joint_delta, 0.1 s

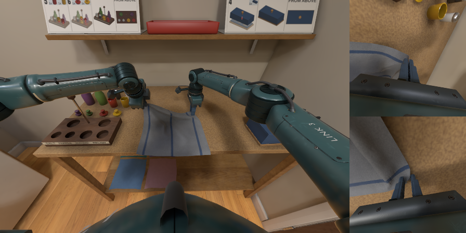R joints 88 5 -99 36 97 -82 -66, 627 -101 54, 1 0 -100, 99 12 1, 17. L joints 97 38 -95 102 65 -75 159, 564 143 154, 53 0 -85, 85 0 53, 2. Torso joints 294. Base. Head 0 41. Camera 113 0 470, 75 0 -66, 0 -100 0

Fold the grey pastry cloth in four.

R498511498523495509511497 L500499500499500500499498 B500500500 E501500
